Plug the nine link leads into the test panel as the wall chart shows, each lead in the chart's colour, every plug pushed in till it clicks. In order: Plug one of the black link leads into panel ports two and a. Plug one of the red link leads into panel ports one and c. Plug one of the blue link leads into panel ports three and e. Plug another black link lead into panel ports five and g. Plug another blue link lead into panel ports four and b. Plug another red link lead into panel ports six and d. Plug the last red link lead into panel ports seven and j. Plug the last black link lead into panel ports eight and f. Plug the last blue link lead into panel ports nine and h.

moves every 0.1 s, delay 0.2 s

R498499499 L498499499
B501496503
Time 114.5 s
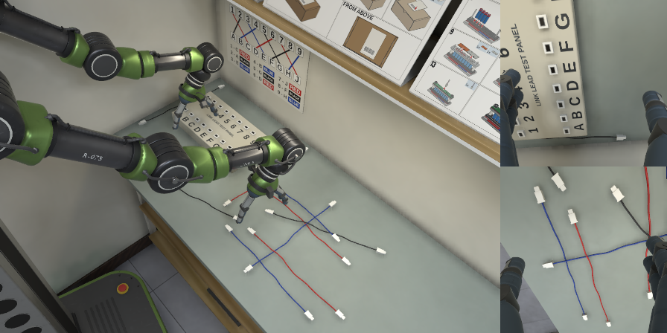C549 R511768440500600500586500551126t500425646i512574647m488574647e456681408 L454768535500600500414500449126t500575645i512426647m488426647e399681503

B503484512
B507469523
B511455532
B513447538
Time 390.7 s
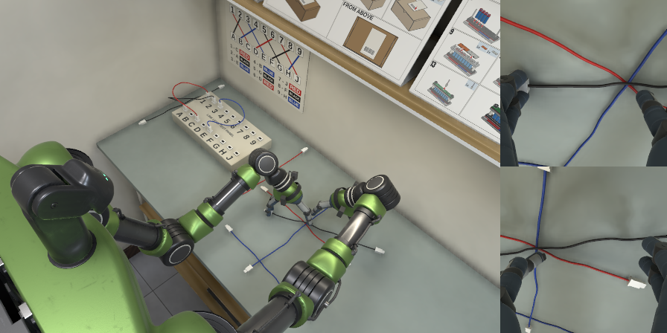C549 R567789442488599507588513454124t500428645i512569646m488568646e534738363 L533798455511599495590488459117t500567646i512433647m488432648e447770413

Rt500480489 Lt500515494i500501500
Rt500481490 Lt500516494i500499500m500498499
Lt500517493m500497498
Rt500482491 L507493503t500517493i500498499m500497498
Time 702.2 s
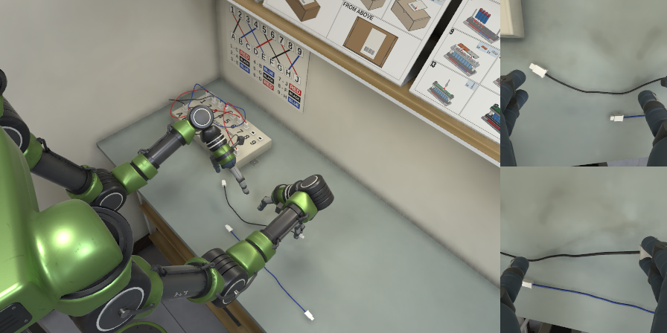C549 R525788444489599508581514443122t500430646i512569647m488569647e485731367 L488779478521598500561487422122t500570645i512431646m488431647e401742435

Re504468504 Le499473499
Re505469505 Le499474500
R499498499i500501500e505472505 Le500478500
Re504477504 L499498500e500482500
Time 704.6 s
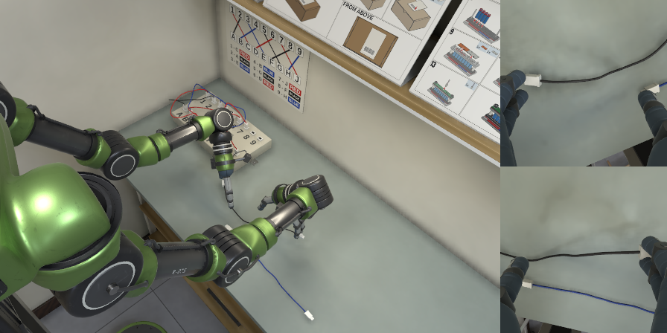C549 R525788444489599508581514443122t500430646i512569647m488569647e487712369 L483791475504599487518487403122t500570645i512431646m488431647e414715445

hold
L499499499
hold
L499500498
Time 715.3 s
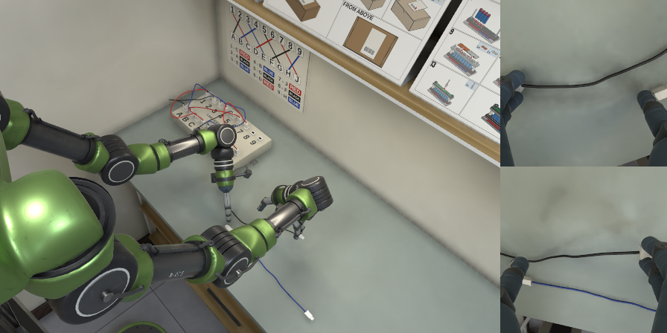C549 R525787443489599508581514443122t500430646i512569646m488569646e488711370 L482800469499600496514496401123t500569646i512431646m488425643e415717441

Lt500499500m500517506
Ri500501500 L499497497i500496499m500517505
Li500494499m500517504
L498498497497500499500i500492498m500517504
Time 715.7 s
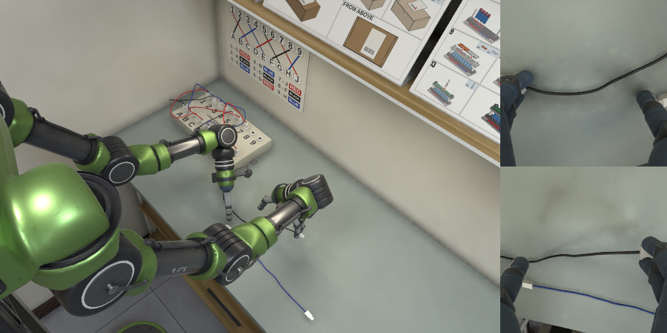C549 R525788444489599508581514443122t500430646i512569646m488569647e487711370 L483799471499600497514497401117t500568646i512439648m488428646e414717440

Rm500499500 L497495497492501498500i500490498m500517503
Ri500501500 L496491496488501497500i500488497m500517503
L497489497488501497500i500487497m500517503
L498490497i500487496m500516502
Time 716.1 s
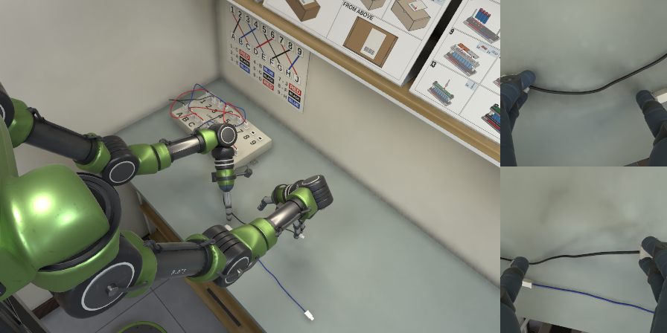C549 R525788444489599508581514443122t500430646i512569646m488569647e487712369 L483798470500600494514494401115t500567646i512440648m488431647e414717441

Li500489496
Li500498499m500500499
Li500505501m500490498
Lm500487498
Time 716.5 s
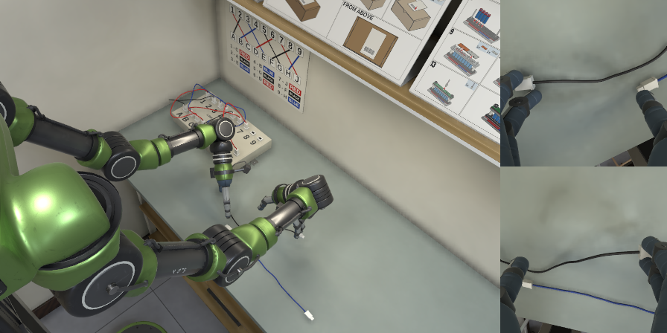C549 R525788444489599508581514443122t500430646i512569647m488569647e487712369 L482795469503599484513484402113t500567646i512428645m488447649e415716443

L499499500i500506502
Li500503501m500494499
hold
hold
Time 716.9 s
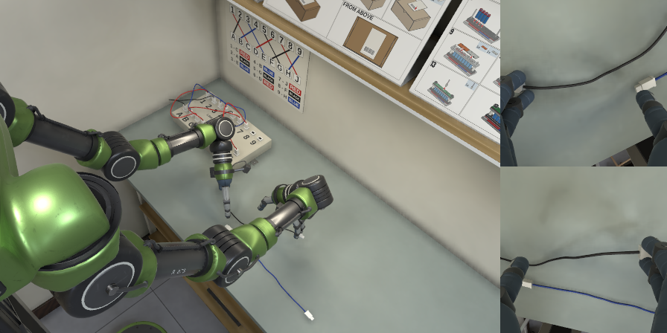C549 R525788444489599508581514443122t500430646i512569647m488569647e487712369 L482795469503599484513483402116t500567646i512432646m488436647e415716443

L498495501502500501500
L498491503503500501500
L498487508
L499486511
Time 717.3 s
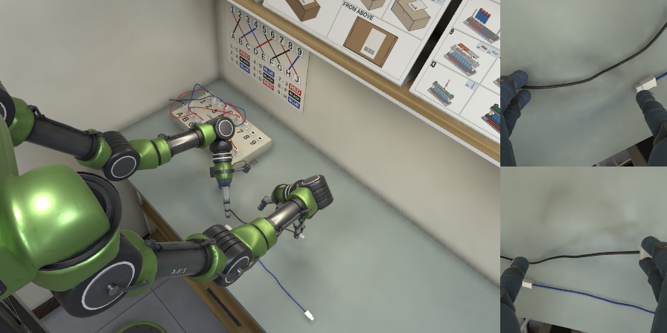C549 R525788444489599508581514443122t500430646i512569647m488569647e487712369 L482795469502599484513484402117t500567646i512434647m488434647e414716443

Ri500502500 L499489511
Rm500500501
hold
Ri500501500
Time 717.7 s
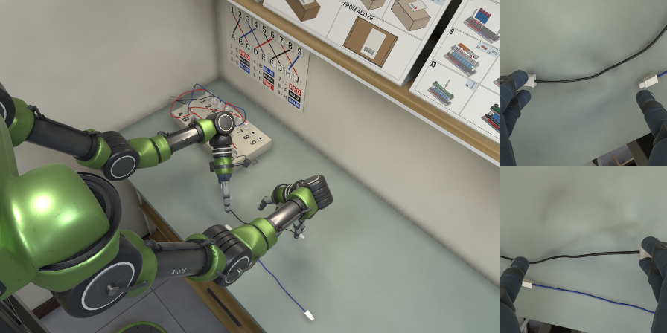C549 R525788444489599508581514443122t500430646i512569647m488569647e487712369 L482791473502599486513486402117t500567646i512434647m488434647e414716444

Rm500498500
hold
L498502495
Ri500500499 L497509489500501500500
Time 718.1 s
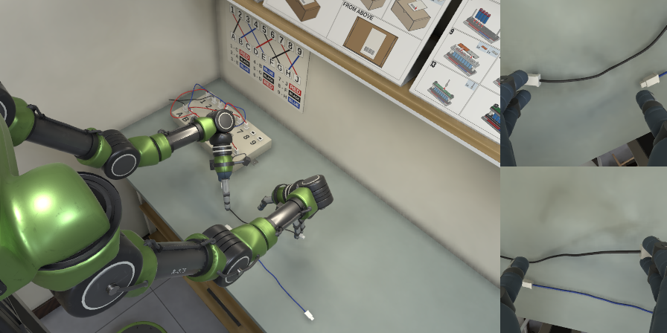C549 R525788444489599508581514443123t500430646i512570647m488570647e487712369 L482791473502599486513486402117t500567646i512434647m488434647e414715444

L496513487
L496513490
L497510495
L498507498
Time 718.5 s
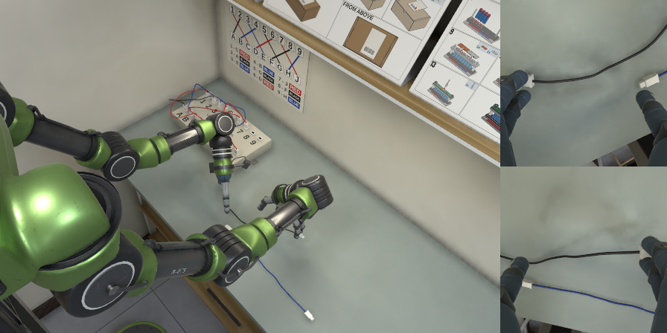C549 R525788444489599508581514443122t500430646i512569647m488569647e487712369 L482793471502599486512486402117t500567646i512434647m488434647e414716443

L499505499
Ri500501500 L499504499
L499503499
L499502499
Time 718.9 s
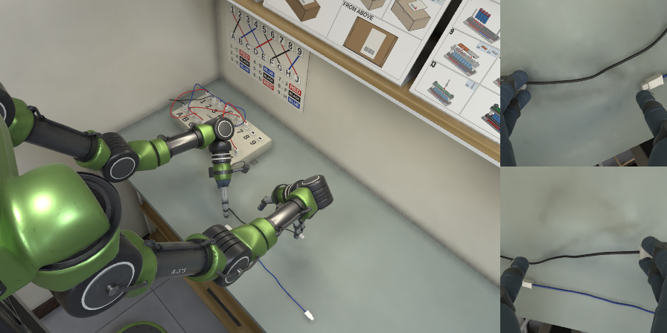C549 R525788444489599508581514443122t500430646i512569646m488569647e487712369 L481796470502599486512486402117t500567646i512434647m488434647e414716443

hold
L499501499500500500500
hold
L499501499
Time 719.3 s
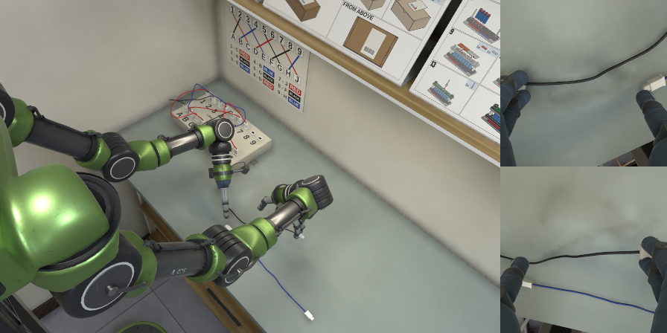C549 R525788444489599508581514443122t500430646i512569647m488569647e487711369 L481796470502599487512487402117t500567646i512434647m488434647e414716443

hold
L498502499
L498504499
L498506499
L497509498
L497512498
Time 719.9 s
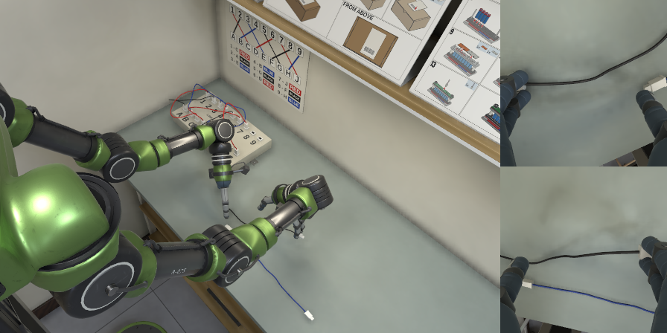C549 R525788444489599508581514443122t500430646i512569647m488569647e487711369 L481797470501599487512487402116t500567646i512434647m488434647e414716443

L496515498
Ri500502500 L496517498
L496520497
L495522497i500500501
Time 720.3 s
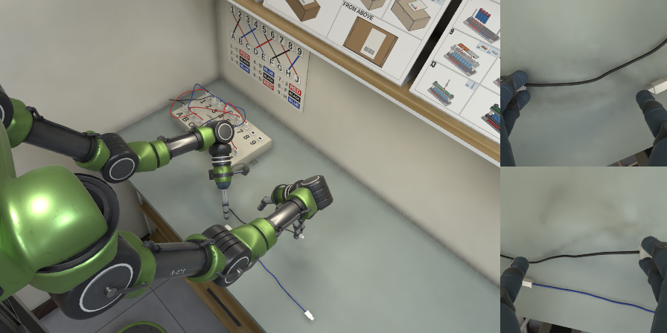C549 R525787444489599508581514443122t500430646i512569647m488569647e487711370 L481798470502599490512489401117t500567646i512434646m488434646e414716443

L495523497
Ri500501499
L495517498i500501502m500500502
L495511500
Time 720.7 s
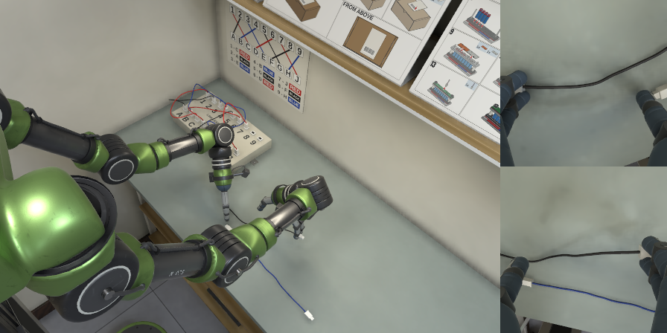C549 R525787443489599508581514443122t500430646i512569647m488569647e488711370 L481799470501600493513493401117t500567646i512433646m488434645e414716442

L500502503499500500500t500499500i500508504m500506504
R499501504 L502500507i500513506m500511505
L502500506496497498500i500515506m500511505
Li500512504
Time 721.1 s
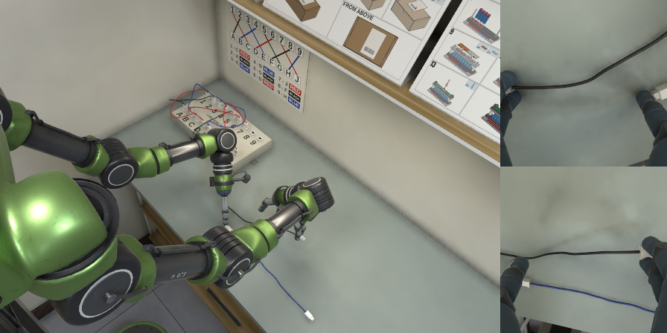C549 R525788443489599508581514443122t500430646i512569646m488569647e488711370 L481801468498600498510498400124t500567646i512425644m488428644e414718439

Lm500507502
L497502496i500507501m500506501
Lm500507501
L498501497m500508501
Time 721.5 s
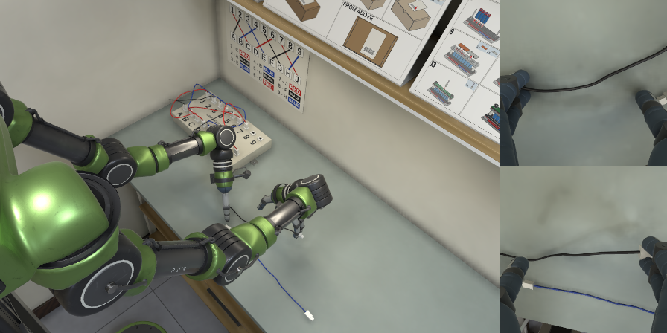C549 R524788444489599508581514443122t500430646i512569646m488569647e487712370 L482800471500600498512498401116t500567646i512435648m488433648e413718440

L498500498i500508501m500509501
L497499498m500510501
L497499498496500500500i500508501
L497494497492500499500m500509500
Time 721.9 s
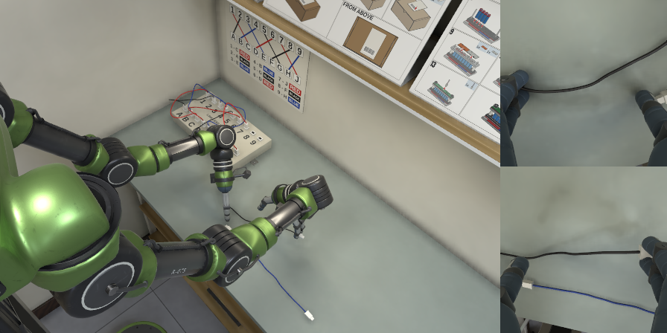C549 R525788444489599508581514443122t500430646i512569646m488569647e487711370 L482800470500600497513497401116t500567646i512435647m488433647e413718440

L497489497487500498500i500503500
L498486499487500498500m500505500
Ri500501500 L499487500i500497499m500502500
Li500495499
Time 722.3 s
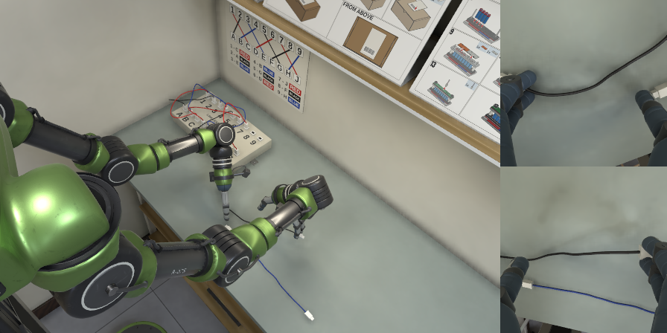C549 R525788444489599508581514443122t500430646i512569646m488569647e487712369 L481798470501600491513491401109t500567646i512442648m488439647e414717441

Ri500501500 Li500493499m500499501
Ri500501500 L499497499i500492499m500499501
Ri500501500 L499498499i500491499m500499501
Ri500500499 Li500492498
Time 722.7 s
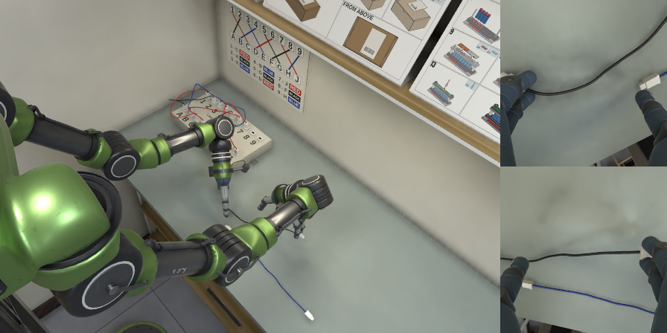C549 R525788444489599508581514443122t500430646i512569647m488569647e487712369 L481795470502599483512483402110t500567646i512441648m488438647e414716444

Ri500500499 Li500492498m500502500
hold
Ri500501500m500499501 Li500511500m500493499
Li500519502m500491499
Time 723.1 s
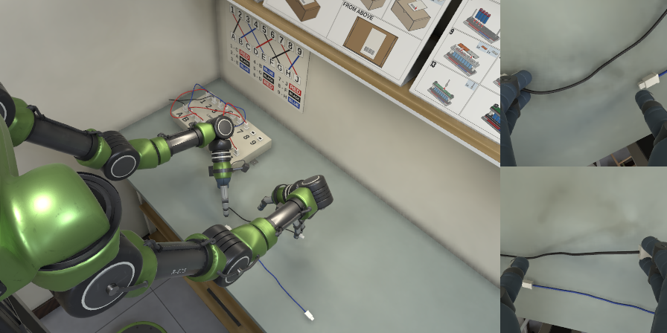C549 R525788444489599508581514443122t500430646i512569646m488569647e487712369 L481795470502599483512483402115t500567646i512437647m488433647e414716444

Lm500491498
Li500512501m500490497
Rm500499500 Lm500491497
hold
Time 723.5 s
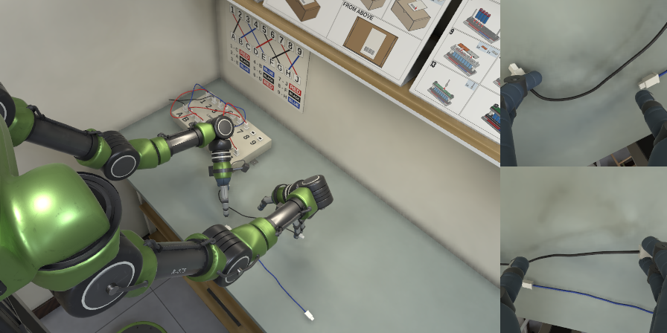C549 R525788444489599508581514443122t500430646i512569646m488569647e487712369 L481795470502599483512483402112t500567646i512450649m488425645e414716444

Li500501500
hold
Rm500499500
Ri500501500
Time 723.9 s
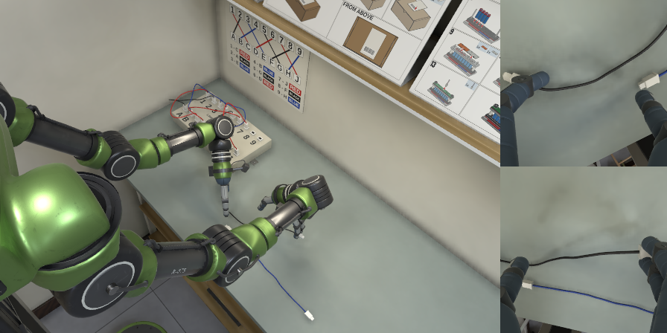C549 R525788444489599508581514443122t500430646i512569647m488569647e487712369 L481795470502599483512483402114t500567646i512455649m488416642e414716444

hold
Rm500499500
hold
hold
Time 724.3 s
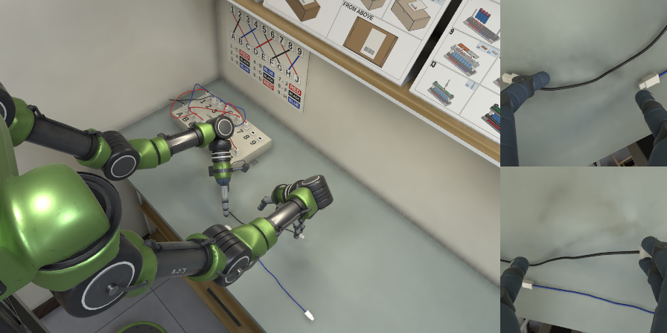C549 R525788444489599508581514443122t500430646i512569647m488569647e487712369 L481795470502599483512483402114t500567646i512456649m488416642e414716444

Rm500499500 L500496499502500500500
L500493500503501500500
L500488505503501500500
L500486510
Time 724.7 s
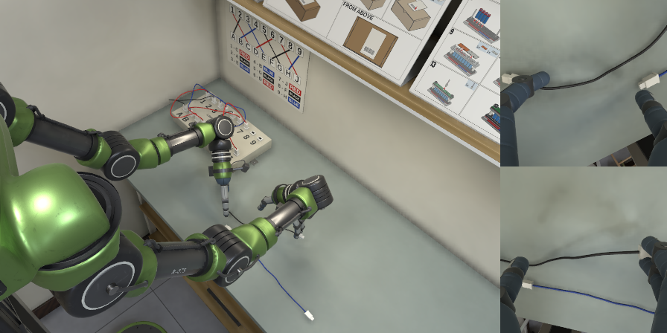C549 R525788444489599508581514443122t500430646i512569647m488569647e487712369 L481795470502599483512483402114t500567646i512456649m488416642e414716444

L500489510
hold
hold
L499498500
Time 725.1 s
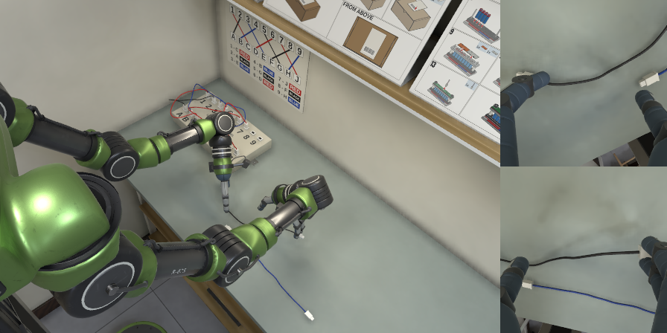C549 R525788444489599508581514443122t500430646i512569647m488569646e487711369 L481791472502599486512486402114t500567646i512456649m488416642e414716444

hold
hold
Lt500503500i500476498m500515504
L499500499t500504500
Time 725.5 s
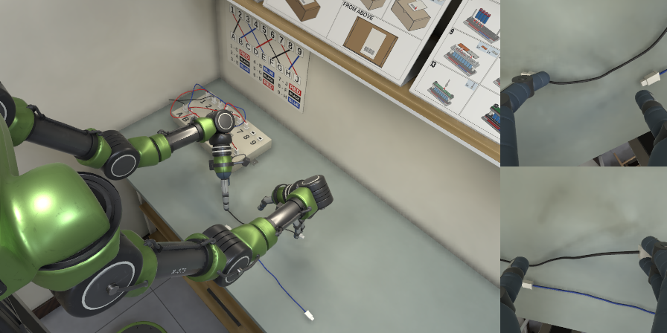C549 R525788444489599508581514443122t500430646i512569647m488569646e487712369 L481791473501599486512486402114t500567646i512456649m488416642e414716444

Lt500503500i500479498
hold
Li500497499
hold
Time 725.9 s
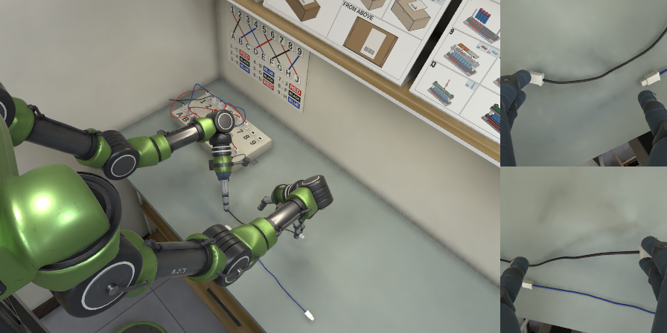C549 R525788444489599508581514443122t500430646i512569647m488569646e487712369 L481791473501599486512486402121t500570645i512434647m488430646e414716444

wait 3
Ri500502499m500500501
hold
L497501496500504500500
L494504492500508500500
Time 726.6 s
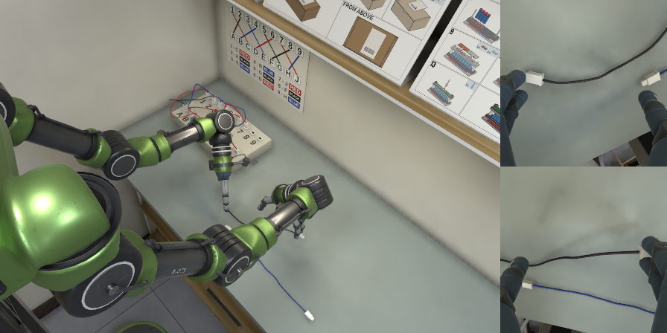C549 R525788444489599508581514443122t500430646i512569647m488570647e487712369 L481791473501599486512486402122t500570645i512431647m488431646e414716444

Ri500499500 L491506488500513500500
L490508486500514500500
Ri500499501 L491508489500512500500
L494508493
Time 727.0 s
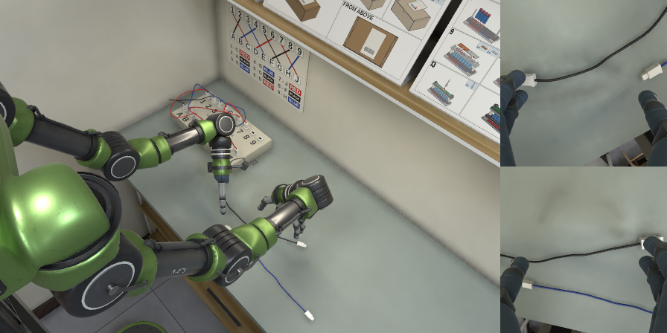C549 R525788444489599508581514443123t500430646i512570646m488569647e487712369 L480792471500599486502486401122t500570645i512431647m488431646e414716443

Rm500500499 L497507496
Ri500499500 L499506498
L499505499
L499504499
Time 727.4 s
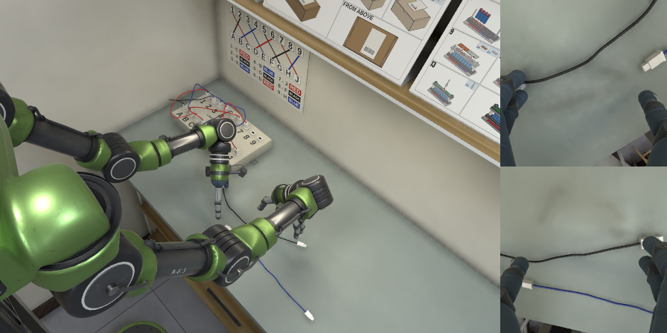C549 R525788444489599508581514443122t500430646i512570647m488569647e487712369 L478795469499599486494486401122t500570645i512431647m488431646e415716442

hold
L499503499m500500501
hold
hold
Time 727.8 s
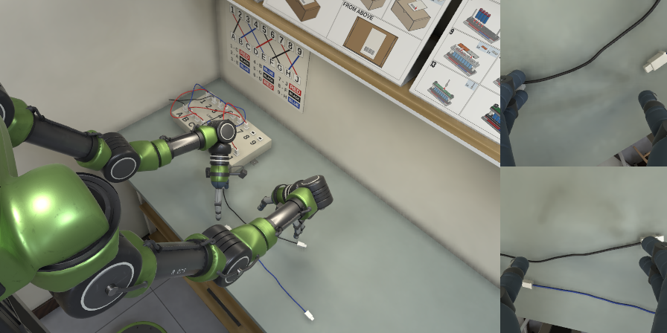C549 R525788444489599508581514443122t500430646i512569647m488569646e487711369 L478796468499599487494487401122t500570645i512431647m488431646e415716443

L498495500
L498487500
L500482505
L502481510
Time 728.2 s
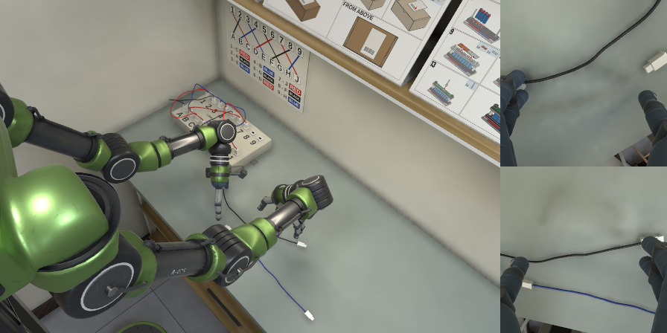C549 R525788444489599508581514443122t500430646i512569647m488569646e487711370 L478796469499599487494487401122t500570645i512431647m488431647e415716442

L502487509
hold
L500497502
hold
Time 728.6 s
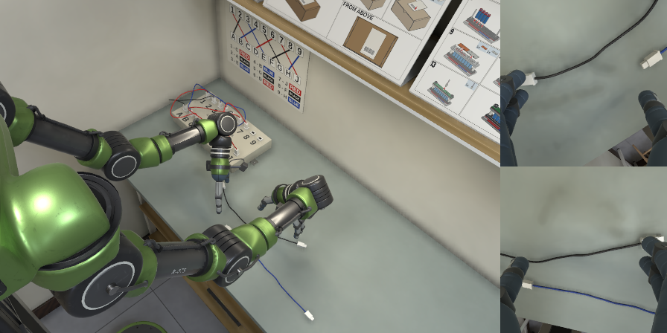C549 R525788444489599508581514443122t500430646i512569647m488569646e487712369 L479791471499599486494486401122t500570645i512431647m488431647e415716443

hold
hold
hold
L503505494500488499500
L507511491500477499500
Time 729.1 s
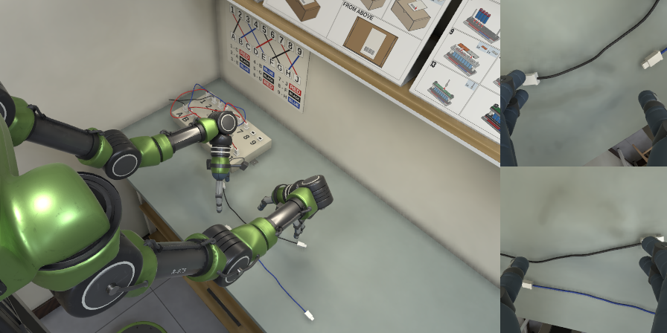C549 R525788444489599508581514443122t500430646i512569647m488569646e487712369 L479790472499599486494486401122t500570645i512431647m488431647e415715444

L506512490500477500500
L504509494
L501506497
L500506499
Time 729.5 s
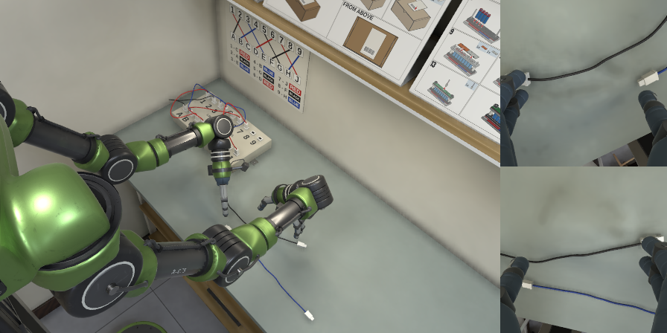C549 R525788444489599508581514443122t500430646i512569647m488569646e487712369 L481793470502599486514486402122t500570645i512431647m488431647e413717442

L499506499
L499505500
L499506499
L498507499
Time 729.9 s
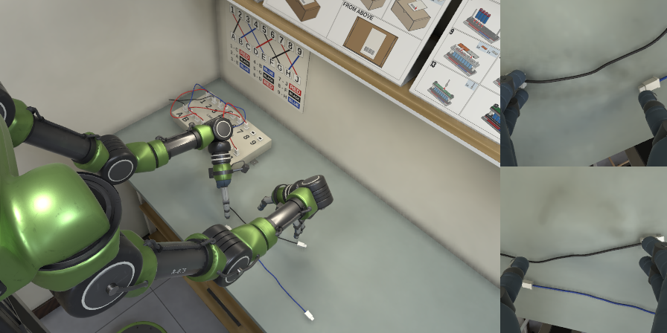C549 R525788444489599508581514443122t500430646i512569647m488569646e487711369 L481796469502599486516486402122t500570645i512431647m488431647e413717442

L498510498
L497512498i500501501
L496515498
L496518498i500502502
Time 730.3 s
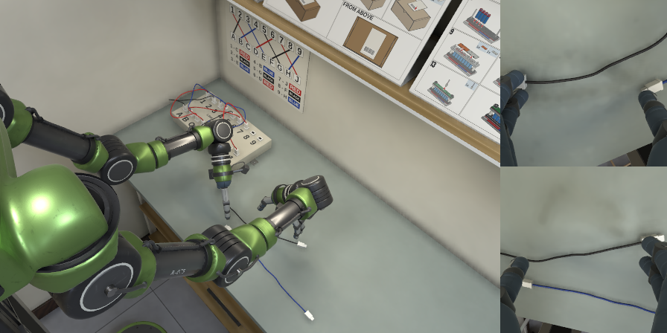C549 R525788444489599508581514443122t500430646i512569647m488569646e487711369 L481796469503599488516488402123t500570645i512430646m488431647e413717442

L495521498
L495523498495501500500
L494525498i500503502
L494527499
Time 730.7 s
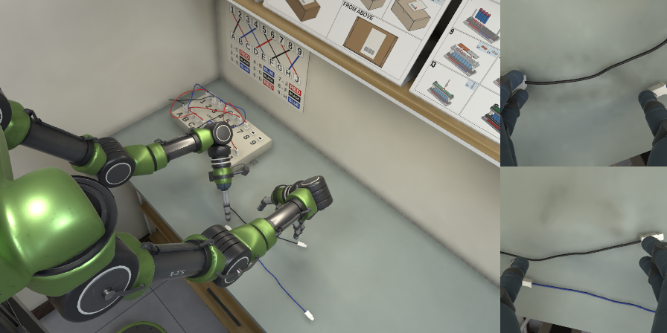C549 R524787443489599508581514443122t500430646i512569647m488569646e488711370 L482797469503600493517492402123t500570645i512429645m488431647e412718441

L501502504499500500500i500508505m500501500
L506497509499499498500i500522511
L507496508t500495502i500527512
Lt500492503i500529511
